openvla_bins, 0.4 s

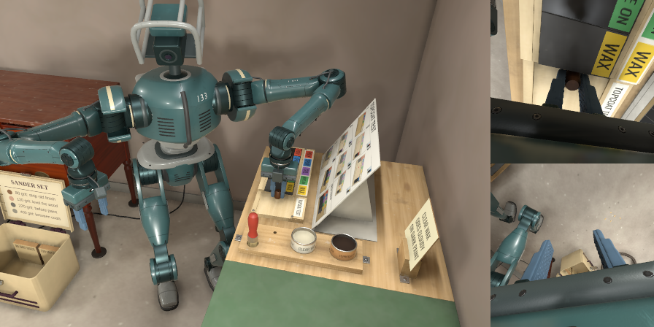R -410 147 1084, -2 83 56, -52 47 -71, 60. L 107 97 1309, -1 83 56, 97 14 -18, 20. Base. Camera 845, 1 -83 -56

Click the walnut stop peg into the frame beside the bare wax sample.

128 128 128 128 128 128 140 128 129 128 128 128 128 84 128 128 128
